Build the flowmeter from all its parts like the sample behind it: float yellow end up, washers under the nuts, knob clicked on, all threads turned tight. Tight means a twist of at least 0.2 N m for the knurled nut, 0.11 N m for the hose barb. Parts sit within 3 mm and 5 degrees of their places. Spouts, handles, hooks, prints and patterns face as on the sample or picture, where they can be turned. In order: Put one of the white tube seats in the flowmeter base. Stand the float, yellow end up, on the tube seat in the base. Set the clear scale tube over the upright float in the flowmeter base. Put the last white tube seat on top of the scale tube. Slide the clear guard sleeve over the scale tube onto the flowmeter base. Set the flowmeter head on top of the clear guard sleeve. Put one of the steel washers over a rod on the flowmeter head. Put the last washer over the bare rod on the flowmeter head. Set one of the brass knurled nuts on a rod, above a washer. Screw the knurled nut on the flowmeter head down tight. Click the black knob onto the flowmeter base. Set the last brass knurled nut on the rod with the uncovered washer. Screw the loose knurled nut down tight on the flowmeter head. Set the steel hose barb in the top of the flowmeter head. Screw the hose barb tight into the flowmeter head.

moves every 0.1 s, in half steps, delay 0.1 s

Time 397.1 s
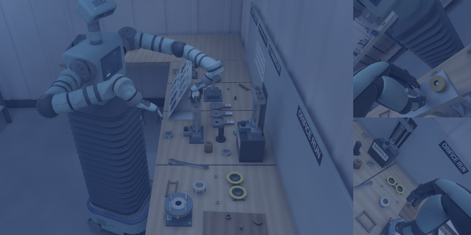C535 R467696520500600500600500497040t512513604i520565605m505566605e372667512 L516734622500600499599500516015t513475604i520448605m506447605e495685681

L497496502
hold
Lt499487496i499505498m500506497
Lt500496499i500502499m500502499
L497494502500494500500t500501500i500499500m500499500
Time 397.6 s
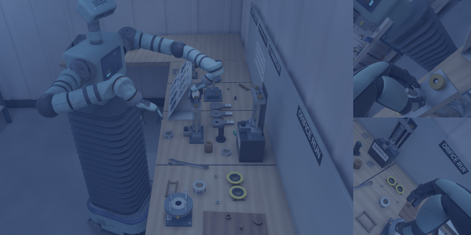C535 R467696520500600500600500497040t512513604i520565605m505566605e372667512 L516734622500600500599500512015t513475605i520447605m506446605e495684678

L497488502500482500500t500501500i500499500m500499500
L497484502500466500500t500501500i500498500m500498500e505508532
L498488504500438500500t500502500i500497500m500497500e507520560
L499494505500414500500t500504500i500496500m500496500e507522588
L500498504500404500500t500503500
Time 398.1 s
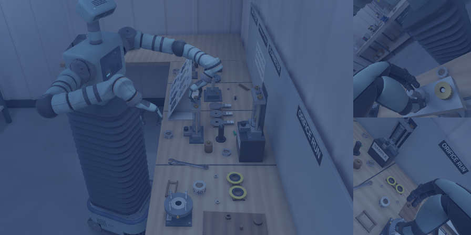C535 R467696520500600500600500497040t512513604i520565605m505566605e372667512 L516731621500600501588499547021t513478605i520445605m506444605e496686686

L500498504498400501500i500498500
L500496504497400499500
L499498503499402498500
L497498502498402501500
L497498502498402501500
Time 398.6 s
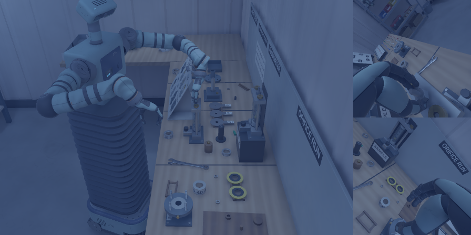C535 R467696520500600500600500497040t512513604i520565605m505566605e372667512 L516732622500600501514499599026t513480605i520442605m506441605e495687710

L498498501500402500500
L498498501499402498500
L501496502499400498500
L501496502497400499500
L501496502499400498500
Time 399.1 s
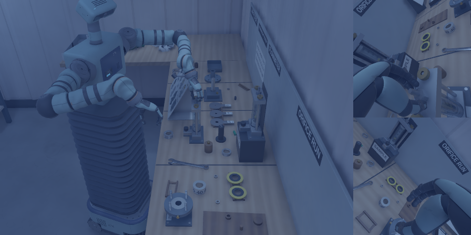C535 R467696520500600500600500497040t512513604i520565605m505566605e372667512 L516732622500600501428499570026t513480605i520442605m506441605e495681714

L499496503500400500500
L498496501500400500500
L498498501502406499500
L499504503503428498500e501468430
L500510504502452499500
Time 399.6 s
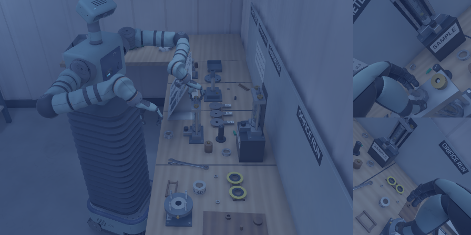C535 R467696520500600500600500497040t512513604i520565605m505566605e372667512 L516732621500600499401500487026t513480605i520442605m506441605e498678695

L500506504502476499500
hold
hold
hold
Lt500496500i500502500m500503500
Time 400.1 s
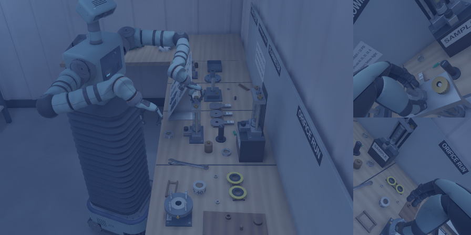C535 R467696520500600500600500497040t512513604i520565605m505566605e372667512 L516733622501600500404501472026t513480605i520442605m506441605e498675689

Lt500494500i500504500m500505500
Lt500494500i500504500
Lt500499500i500504500m500505500
Li500501500m500503500
Lt500492498i499502499m500502499
L498498504t501485496i499505499m499504498
Lt502480494i499507498m499506497
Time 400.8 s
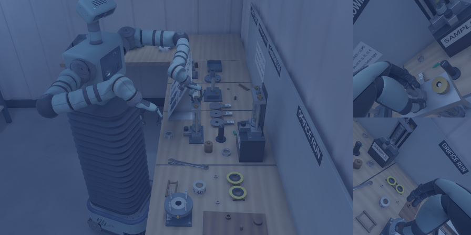C535 R467696520500600500600500497040t512513604i520565605m505566605e372667512 L516733622501600500404501472019t513477605i520446605m506446606e498675689

L499498503498506501500t501482494i499507498m499507497
L499498503499544503500i498508498m500508497
L500498504501586502500
L500498504500606500500
L500498504497610499500i499507498
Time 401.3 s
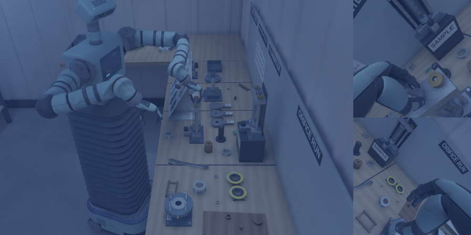C535 R467696520500600500600500497040t512513604i520565605m505566605e372667512 L516734621499600501400499505015t514474604i520447605m505446605e498679697

L500498504497610499500
L499498503498610501500
L499498503500610500500
L499498503497608499500
L499498503498608501500t498485495
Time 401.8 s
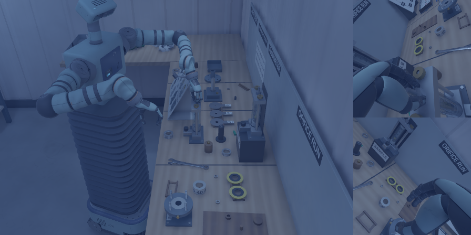C535 R467696520500600500600500497040t512513604i520565605m505566605e372667512 L516734622500600502454498589015t514474604i520447605m505446605e495682715

L499498503498608501500
L498498501498610501500
L498498501498610501500
L498496501498608501500
L498496501500610500500
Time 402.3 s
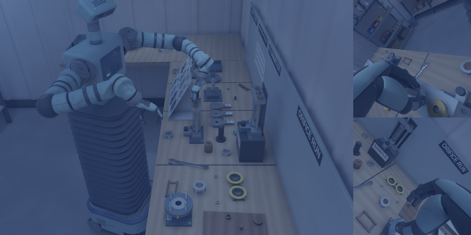C535 R467696520500600500600500497040t512513604i520565605m505566605e372667512 L516734622500600500552499585015t514474604i520447605m505446605e496687704

L496496500500610500500
L496496500500602500500
L496496500502564499500
hold
hold
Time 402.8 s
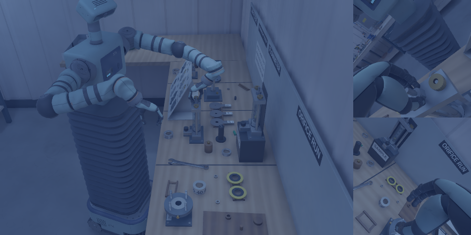C535 R467696520500600500600500497040t512513604i520565605m505566605e372667512 L516734622500600499599500513015t514474604i520447605m505446605e495685678

hold
L497496502t498488497i499505499m500506498
L497494502500494500500t499496499i500502499m500502499
L497488502500482500500t500501500i500499500m500499500
L497484502500466500500t500501500
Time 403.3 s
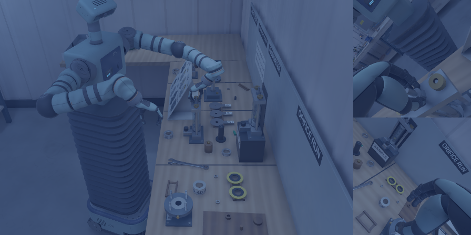C535 R467696520500600500600500497040t512513604i520565605m505566605e372667512 L516734622500600500599500514016t513475605i520447605m506446605e495685678

L497486502500438500500t500501500i500498500m500498500e507518560
L498494504500414500500t500502500i500497500m500497500
L500498504500404500500t500503500i500496500m500496500
L500498504498402501500t500503500
L500498504498400501500i500498500
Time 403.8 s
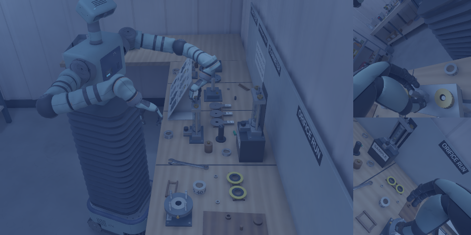C535 R467696520500600500600500497040t512513604i520565605m505566605e372667512 L516732621500600501572499569022t513478605i520444605m506443605e496688697

L499498503500400500500
L497498502499402498500i500499500
L497496502497402499500
L498496501498402501500t499501500
L499498503500402500500
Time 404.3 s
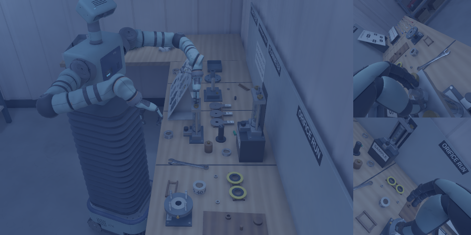C535 R467696520500600500600500497040t512513604i520565605m505566605e372667512 L516732622500600501486499599025t513479605i520442605m506441605e495685715

L499498503499402498500
L500496500499400498500
L500496500500400500500
L501496502500400500500
L499496503502402499500
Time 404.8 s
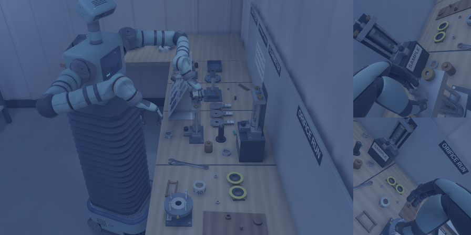C535 R467696520500600500600500497040t512513604i520565605m505566605e372667512 L516732622499600500412499547026t512480605i520441605m506441605e496681708

L499498503502406499500
L499504503502428499500e501474430
L499510503502452499500
L499506503502476499500
hold
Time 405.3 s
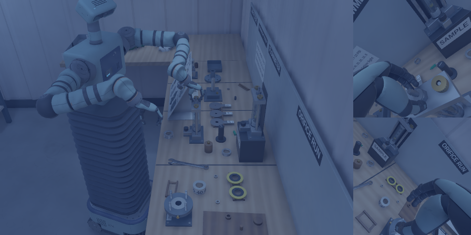C535 R467696520500600500600500497040t512513604i520565605m505566605e372667512 L516733621500600499403500476026t512480605i520441605m506441605e498676690

hold
L499498505500500500500
Lt500496500i500502500m500503500
Lt500494500i500504500m500505500
L498496501i500504500m500505500
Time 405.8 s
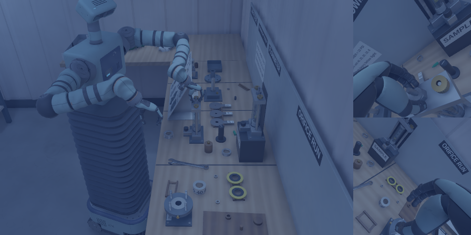C535 R467696520500600500600500497040t512513604i520565605m505566605e372667512 L516734622500600500404500473025t512480605i520442605m506442605e498676689

Lt500499500i500505500m500505500
Lt500498500i500501500m500501500
Lt501492498i499503499m500503498
Lt502485495i499505498m500505497
Lt502481494i499507498m499507497
L499496503500508500500t502483494
L499498503500546500500i499508498m499508497
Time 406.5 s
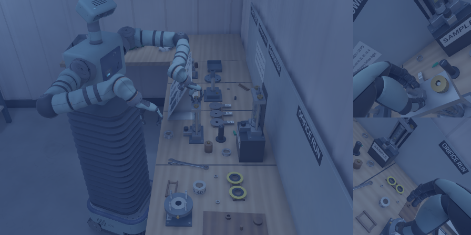C535 R467696520500600500600500497040t512513604i520565605m505566605e372667512 L516734622500600500404500473017t512475604i520445605m506446605e497676689

L499498503498586501500t502484495
L500498504498604501500
L500498504499608498500
L499498503499610498500e489504573
L499498503498610501500t499485495i499506498
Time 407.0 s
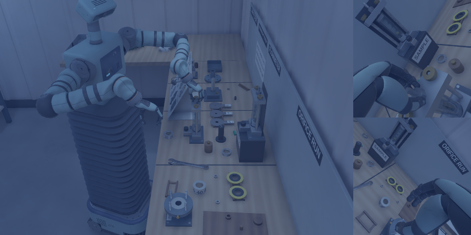C535 R467696521500600500600500497040t512513604i520565605m505566605e372667512 L516734622500600501411499545015t514474604i520447605m504447605e496683707

L499498503498608501500
L499498503498608501500
L499496503498608501500
L498496501498608501500t498485495
L498498501498608501500
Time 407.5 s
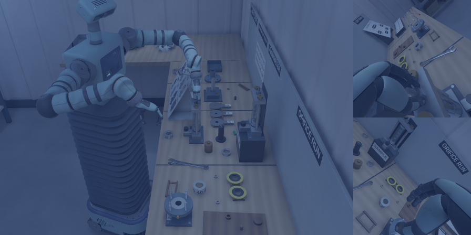C535 R467696520500600500600500497040t512513604i520565605m505566605e372667512 L516734622500600501493499600015t514474604i520446605m504446605e495683714

L498498501498610501500
L496496500498610501500
L496496500501608502500
L496496500501608502500
L496496500500602500500
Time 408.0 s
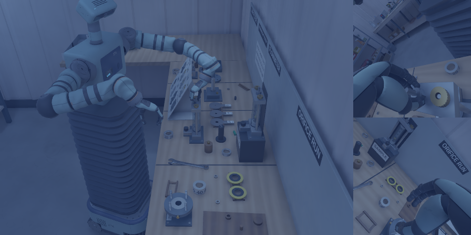C535 R467696520500600500600500497040t512513604i520565605m505566605e372667512 L516734622500600500582500557015t513474604i520447605m504446605e496687693

L496496500499564498500
L494496501502522499500t498485495m501508497
L495496503502504499500
hold
Lt498488496i499504499m500506498
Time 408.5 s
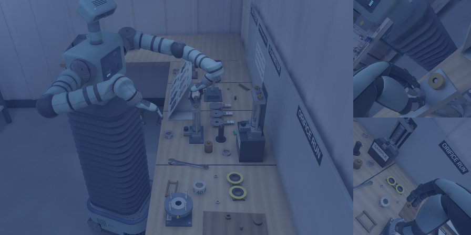C535 R467696520500600500600500497040t512513604i520565605m505566605e372667512 L516734622500600500599500512015t513474604i520447605m505446605e495685678

Lt500496499i500501500m500502499
L497494502500494500500t501500500i500499500m499500500
L497488502500480500500t500501500i500499500m500499500
L497484502500466500500t500501500i500498500m500498500
L498488504500440500500t500502500i500497500m500497500e506520559
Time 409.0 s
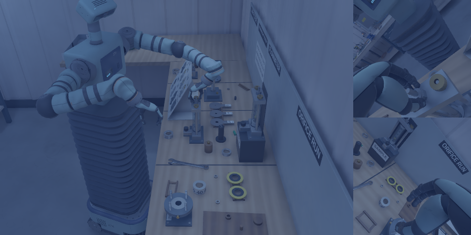C535 R467696520500600500600500497040t512513604i520565605m505566605e372667512 L516733621500600500598500518018t513477605i521446605m505446605e495685680

L499494505500414500500t500503500m500497500
L499496505500404500500
L500498504498402501500i500498500m500498500
L499498503498402501500
L499498503500400500500i499499500
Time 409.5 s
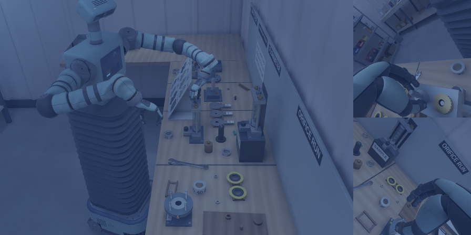C535 R467696520500600500600500497040t512513604i520565605m505566605e372667512 L516732622500600501558499581024t513479605i521443605m505442605e496689702

L499498503500400500500
L498498501497402499500
L497496502497404499500
L497496502500404500500
L498498501500402500500
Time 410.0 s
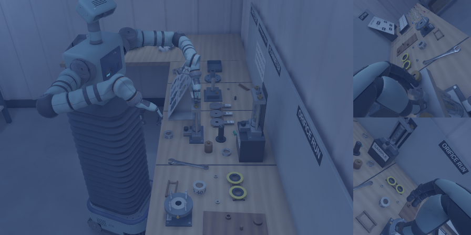C535 R467696520500600500600500497040t512513604i520565605m505566605e372667512 L516732622500600501468499595025t513480605i520442605m505441605e495684716

L501496502499400498500
L501496502499402498500
L501496502499402498500
L498498501502400499500
L498498501502404499500
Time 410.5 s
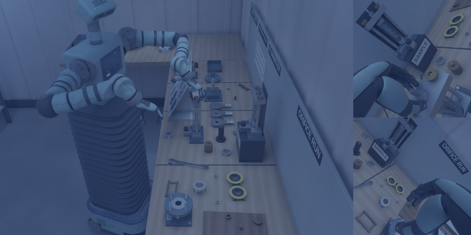C535 R467696520500600500600500497040t512513604i520565605m505566605e372667512 L516732622500600499405500531025t513480605i520442605m505441605e497681705

L499504503502428499500
L499510503502454499500e499484450
L500506504502476499500e499484475
hold
hold
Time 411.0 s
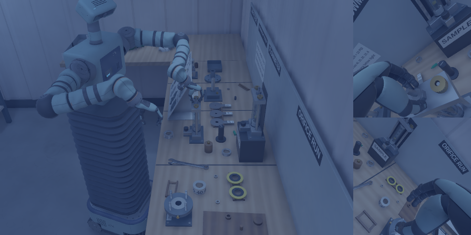C535 R467696520500600500600500497040t512513604i520565605m505566605e372667512 L516734621501600500403500474025t513480605i520442605m505441605e498676690

hold
Lt500497500i500501500m500503500
Lt500494500i500504500m500505500
Lm500505500
Lt499500500i500504500m500505500
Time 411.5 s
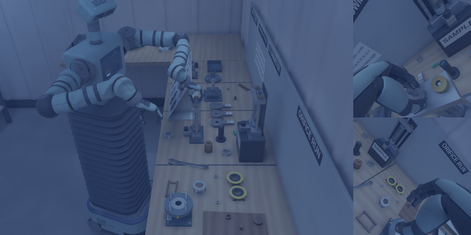C535 R467696520500600500600500497040t512513604i520565605m505566605e372667512 L516734622500600500404500474022t513478605i520443605m505444605e498676689

Li500499500m500503500
Lt501493498i500501500m500502499
Lt501485496i499504499m500504498
Lt502480494i499507498m500506497
L498498504500508500500t502482495m500507497
L499498503501546502500i499507498
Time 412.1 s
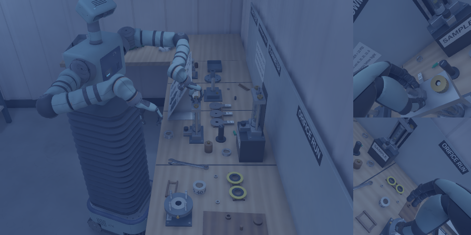C535 R467696520500600500600500497040t512513604i520565605m505566605e372667512 L516734622500600500403500475017t513475604i520445605m506446605e498676689

L499500503499586503500t501484495m499508497
L500500504498604501500
L500500504497608499500
L499500503499608498500
L499500503500608500500
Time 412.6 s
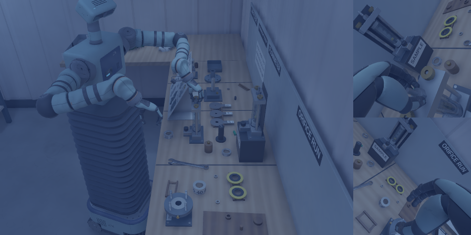C535 R467696520500600500600500497040t512513604i520565605m505566605e372667512 L516734622500600501417499555015t515474604i519446605m505447605e496683707

L499500503498608501500
L499500503498608501500t498485495
L499498503498608501500
L499498503498608501500
L498500501498610501500
